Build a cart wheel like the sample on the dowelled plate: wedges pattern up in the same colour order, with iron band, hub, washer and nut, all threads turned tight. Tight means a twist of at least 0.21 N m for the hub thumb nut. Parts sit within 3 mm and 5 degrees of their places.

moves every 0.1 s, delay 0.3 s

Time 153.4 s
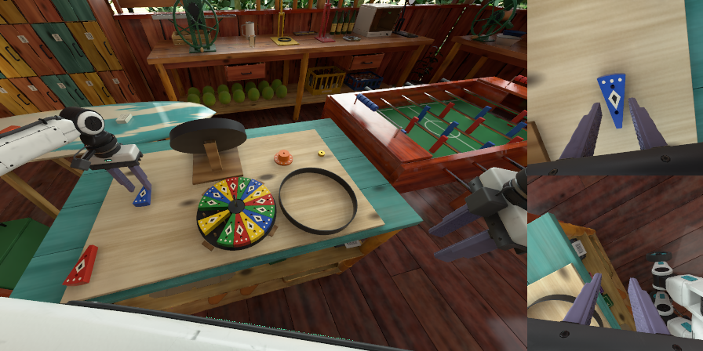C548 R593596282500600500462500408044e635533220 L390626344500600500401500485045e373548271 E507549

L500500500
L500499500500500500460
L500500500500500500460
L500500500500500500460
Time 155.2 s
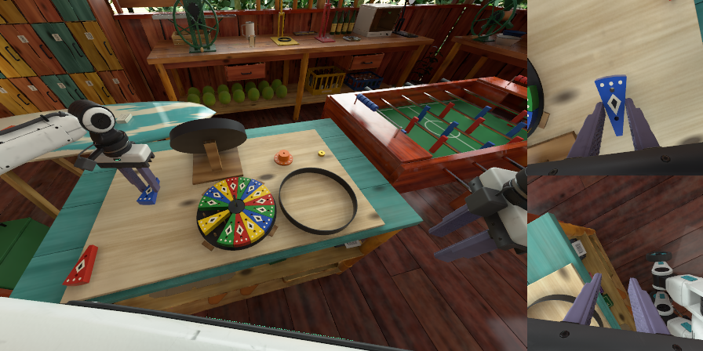C548 R593596282500600500462500408044e635533220 L407618336499600500400499501034e371546270 E507549

L550500478499513499500
L550500478499513499500
L550500478500514500500e519507522
L551500478500514500500e522507524
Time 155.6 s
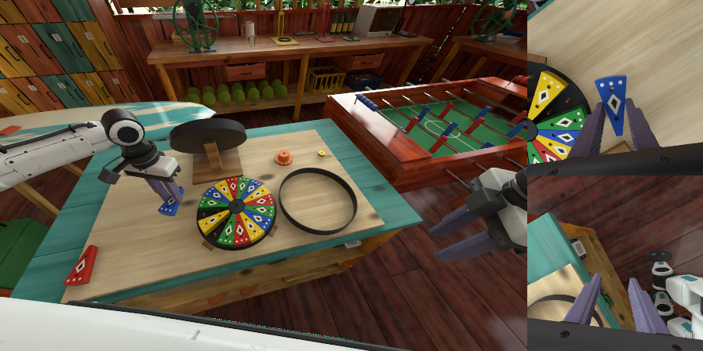C548 R593596282500600500462500408044e635533220 L429618326500600501402500522034e374548273 E507549

L550500479499513500500e527509526
L547501480499512499500
L537508484500510499500
L523514489500507499500
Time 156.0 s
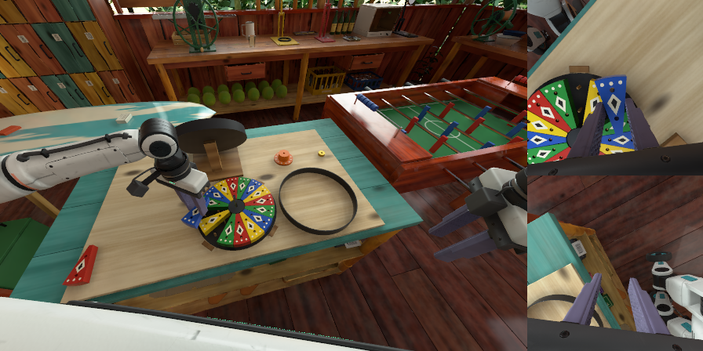C548 R593596282500600500462500408044e635533220 L451618316499600500409499541034e382551283 E507549

L511511495
hold
hold
hold
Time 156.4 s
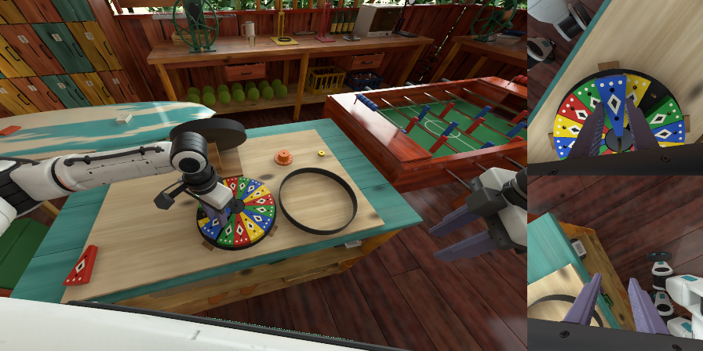C548 R593596282500600500462500408044e635533220 L465622310500600500415500553034e392556290 E507549

hold
L499502500
L499504499
L499504499
L500503500
L501503501
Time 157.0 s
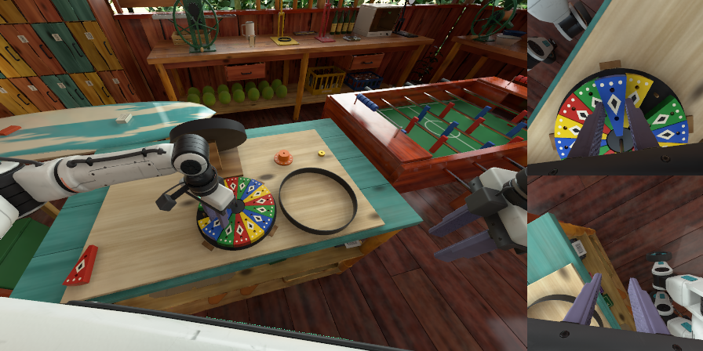C548 R593596282500600500462500408044e635533220 L465623310500600500415500553034e393557290 E507549

L501503501
L500504500
L500505500
L500507500
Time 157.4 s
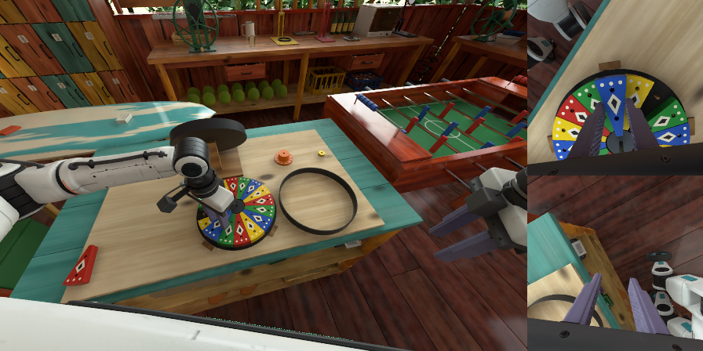C548 R593596282500600500462500408044e635533220 L465624310500600500415500553034e393557290 E507549

L500508500500500501511
L500505500
hold
hold
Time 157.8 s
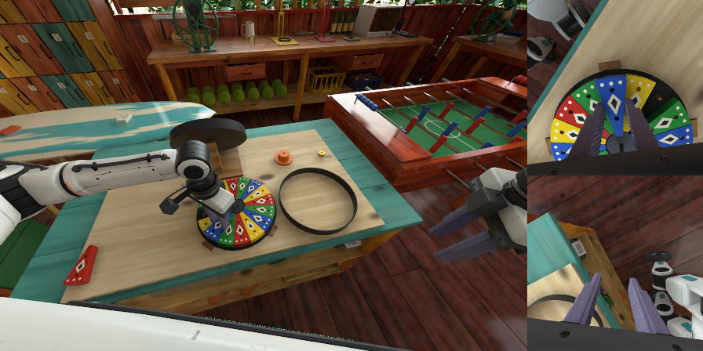C548 R593596282500600500462500408044e635533220 L465626310500600500415500553034e393558290 E507549

hold
hold
L500498500
L498488500
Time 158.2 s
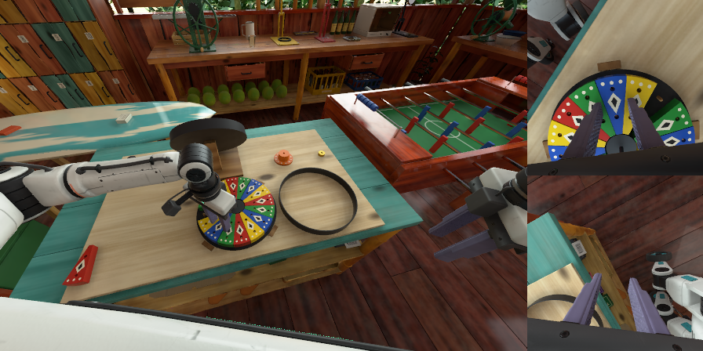C548 R593596282500600500462500408044e635533220 L465628310500600500415500553045e393559290 E507549

L494478499500499500500
L479479494500495500500
L463486488500492500500
L454494486500490500500
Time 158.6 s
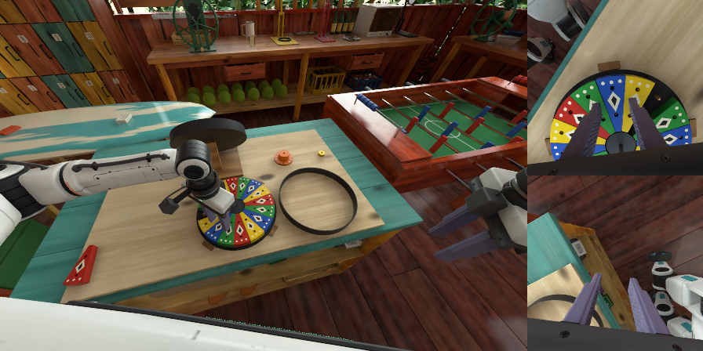C548 R593596282500600500462500408044e635533220 L465624310500600500415500553045e393558290 E507549

L451499485500489500500
L451500485499489500500
L451500485499489500500
L451500485500489500500
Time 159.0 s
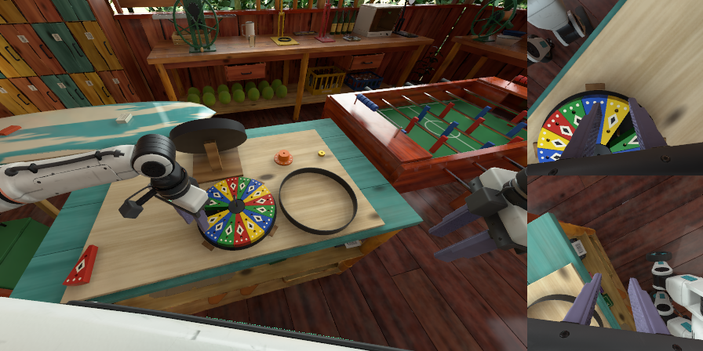C548 R593596282500600500462500408044e635533220 L449619306500600501409500541045e381553280 E507549

L450500485500489500500
L451500485500489501500
L451500485499489501500
L451500485499489500500
